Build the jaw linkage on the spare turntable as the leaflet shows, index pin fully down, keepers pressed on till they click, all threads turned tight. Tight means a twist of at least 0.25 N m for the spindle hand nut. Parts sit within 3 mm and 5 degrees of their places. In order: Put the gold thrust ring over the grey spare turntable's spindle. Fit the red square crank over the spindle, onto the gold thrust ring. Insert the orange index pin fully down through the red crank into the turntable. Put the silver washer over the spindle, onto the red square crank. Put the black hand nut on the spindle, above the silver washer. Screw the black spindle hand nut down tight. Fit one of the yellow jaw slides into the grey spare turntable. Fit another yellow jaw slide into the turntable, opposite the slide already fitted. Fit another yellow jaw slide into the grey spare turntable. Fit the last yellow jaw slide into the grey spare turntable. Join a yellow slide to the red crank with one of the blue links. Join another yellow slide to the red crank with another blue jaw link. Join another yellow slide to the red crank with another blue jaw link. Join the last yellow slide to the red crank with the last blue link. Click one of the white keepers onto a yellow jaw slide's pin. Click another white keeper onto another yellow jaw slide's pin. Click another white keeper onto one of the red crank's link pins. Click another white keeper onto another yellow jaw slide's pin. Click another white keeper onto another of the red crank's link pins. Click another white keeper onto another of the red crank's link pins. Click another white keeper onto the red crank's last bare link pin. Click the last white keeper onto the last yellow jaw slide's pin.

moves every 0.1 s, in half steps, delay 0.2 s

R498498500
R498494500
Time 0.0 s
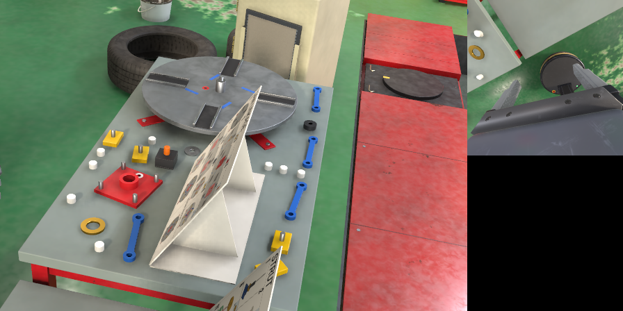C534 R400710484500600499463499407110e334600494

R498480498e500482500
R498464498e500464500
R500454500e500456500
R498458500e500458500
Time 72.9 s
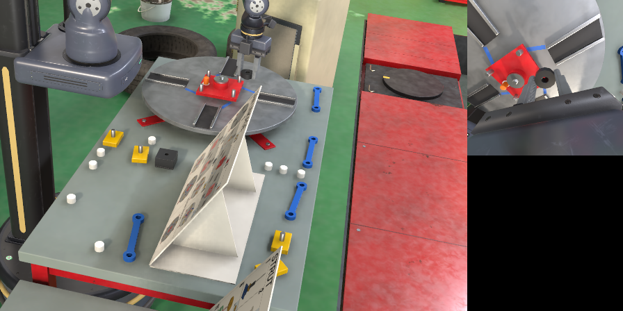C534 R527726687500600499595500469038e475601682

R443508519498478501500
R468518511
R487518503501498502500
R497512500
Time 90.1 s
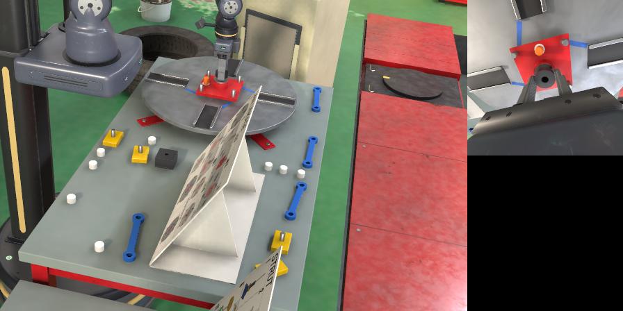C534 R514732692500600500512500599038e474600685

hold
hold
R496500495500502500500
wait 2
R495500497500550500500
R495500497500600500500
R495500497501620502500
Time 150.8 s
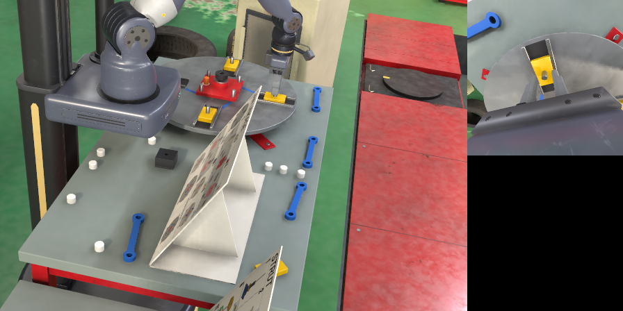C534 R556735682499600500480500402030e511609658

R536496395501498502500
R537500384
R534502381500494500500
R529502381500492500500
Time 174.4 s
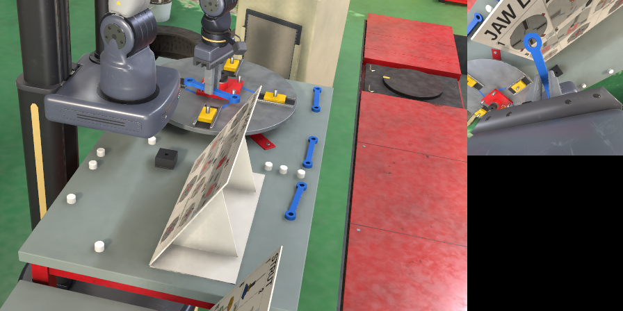C534 R507696606500600499461499408016e448582630

R514522608503422500500
R513530611502422499500
R511544610502422499500
R511556608503424500500
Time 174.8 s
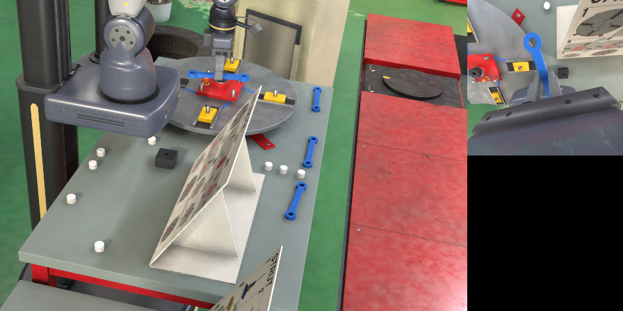C534 R510699628500600500518500402016e452582629

R510570600503430500500
R509578593503436500500
R508584582503446500500
R505580566503458500500
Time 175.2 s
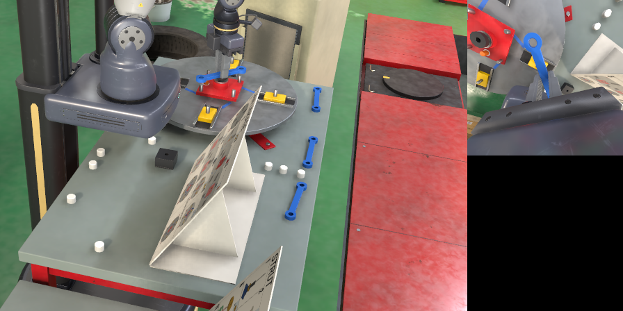C534 R513713651500600501566501425016e473584637

R504568546502476499500
R503552529502490499500
R501534514
R500520503
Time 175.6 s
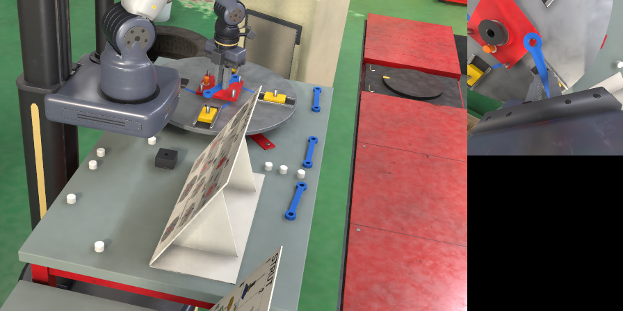C534 R514728663499600501583501444016e489592649

R500508497
R500502497
hold
hold
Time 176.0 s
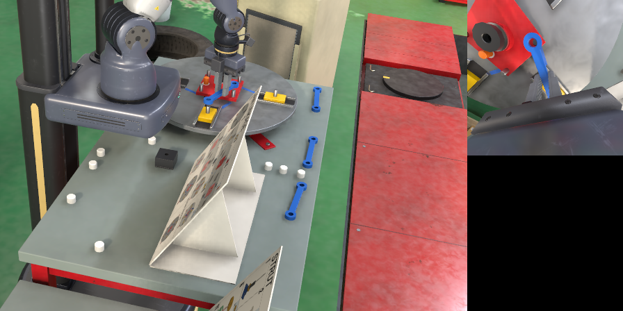C534 R514732665499600502583502445016e492594651

hold
hold
R497498497
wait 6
R499500496
R501504494
R499508496
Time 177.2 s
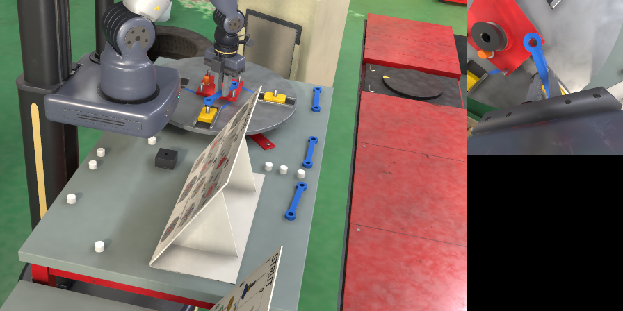C534 R514733664499600502583501445016e492594651

R499508498
R499506498
R499506498
R499506498
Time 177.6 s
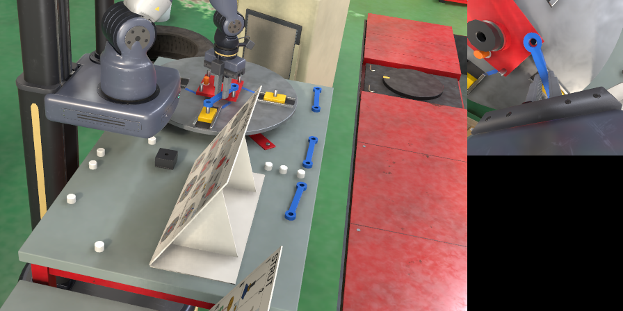C534 R514734664499600502583502445016e494595652

R499506498
R499506498
R499508498
R499508496
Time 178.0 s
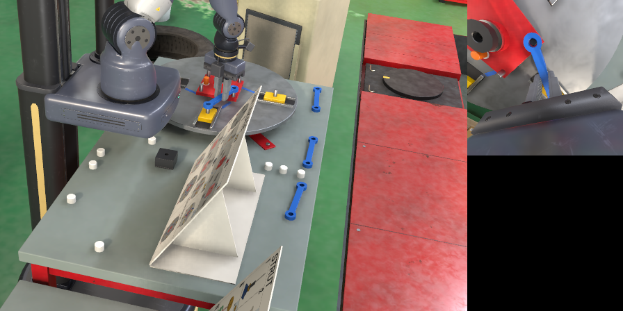C534 R514736664499600502583501445016e496597653

R499508496
R497510497
R497512497
R499508496
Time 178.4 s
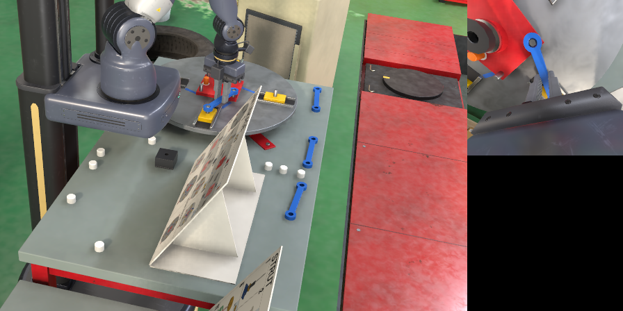C534 R514738664500600502583502445016e498598654

R499506496
R497504497
R497502497
R497502497498500501510
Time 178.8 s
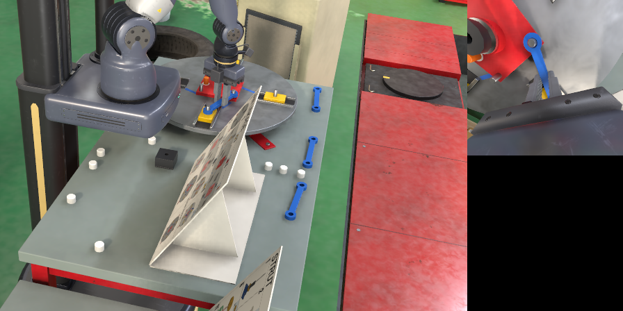C534 R514740664499600502583502445016e500600655

hold
hold
hold
hold
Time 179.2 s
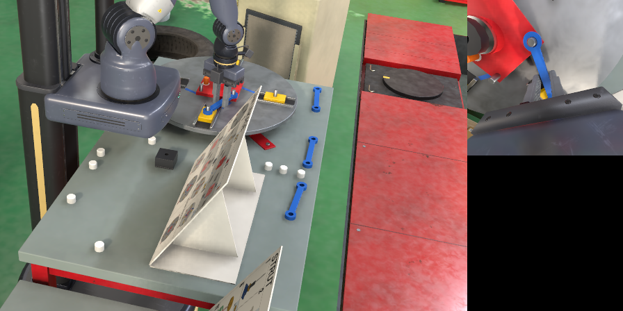C534 R514741664499600501583502445026e500600655

hold
R502488499
R502474499502500499506
R506464495
R517462489
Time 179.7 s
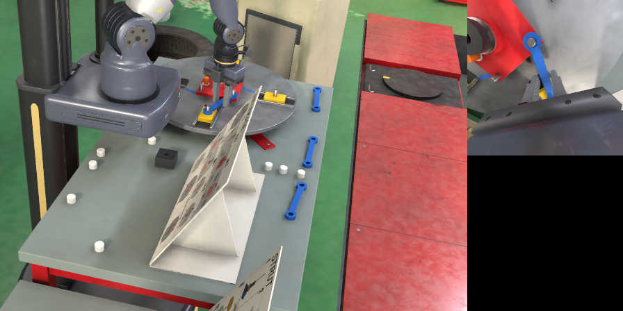C534 R515738664499600502583502445031e498598654

R546474477500496500500
R577488465499490498500
R600498454497484500500
R611504450497480500500
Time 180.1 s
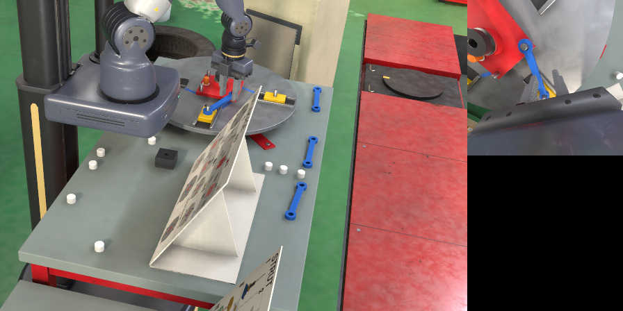C534 R527733658500600501586501449032e497596647

R616506446499478498500
R618506445499476498500
R615508444499476498500
R615514444499478498500
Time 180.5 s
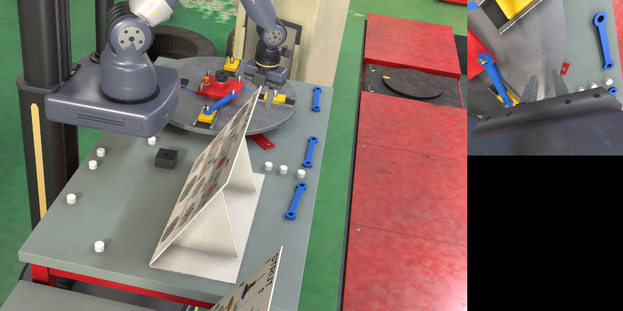C534 R549734649499600501592501462032e508602640

R607520448500480497500
R595524455500484497500
R573522466497490497500
R552518475499494498500
